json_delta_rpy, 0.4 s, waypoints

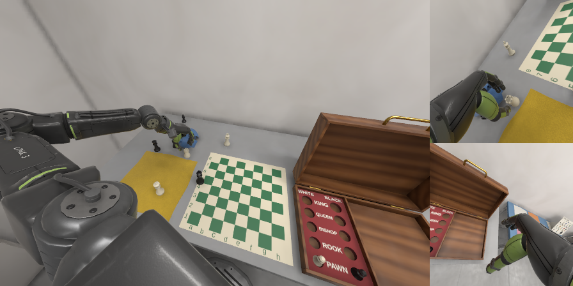R 410 -395 351, 0 0 -100, 100 0 0, 96, tips 15 -12 123, 21 106 124, 4 106 125, -13 107 122, -28 104 102. L 385 451 74, 0 0 -100, -99 12 0, 39, tips 15 -20 124, 24 -74 125, 7 -74 125, -10 -40 66, -21 -39 60. Base. Head 37 43. Camera 86 50 537, 58 44 -68, 60 -80 0

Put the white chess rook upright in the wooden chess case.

{"right": {"position": {"x": -0.2, "y": -0.1, "z": 0.0}}, "left": {"position": {"x": -2.0, "y": -3.2, "z": -31.7}, "grip": 0.39, "thumb": {"thumb_x": 0.0, "thumb_y": -1.1, "thumb_z": 0.0}, "index": {"index_x": 0.0, "index_y": 1.0, "index_z": 0.0}, "middle": {"middle_x": 0.0, "middle_y": 1.1, "middle_z": 0.5}, "ring": {"ring_x": 0.0, "ring_y": 0.1, "ring_z": 0.0}, "little": {"little_x": 1.0, "little_y": 0.0, "little_z": 0.0}}, "base": {"forward": 0.0, "left": -0.1, "turn_left": 0.0}}
